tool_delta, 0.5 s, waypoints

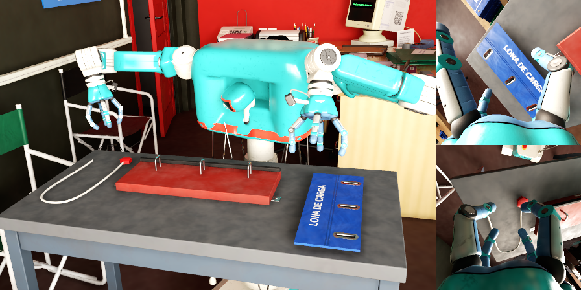R -380 455 1494, 19 97 -15, 34 -21 -92, 58, tips 0 -36 123, 35 0 123, 0 35 123, -35 0 123. L 213 408 1053, -12 90 -42, -96 0 29, 98, tips 0 56 123, 96 0 108, 0 -56 123, -96 0 108. Base. Camera 578, -2 34 94, 100 4 0

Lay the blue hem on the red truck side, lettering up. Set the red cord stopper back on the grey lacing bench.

R540572512525489480501t500500500i500500500m500500500r500500500 L500500499500500500499t500500500i500500500m500501500r500500500
